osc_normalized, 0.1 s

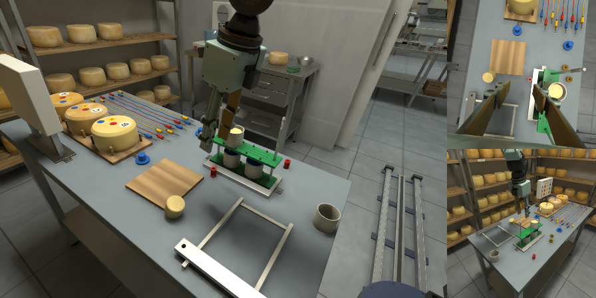R 827 294 181, 19 0 -98, 0 -100 0, 67. Base. Camera 529 717 496, 45 -70 -56, -82 -57 6

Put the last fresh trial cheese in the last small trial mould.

[-0.007, 0.124, -0.073, 0.004, -0.037, -0.002, 0.24, 0.000, 0.000, 0.000]
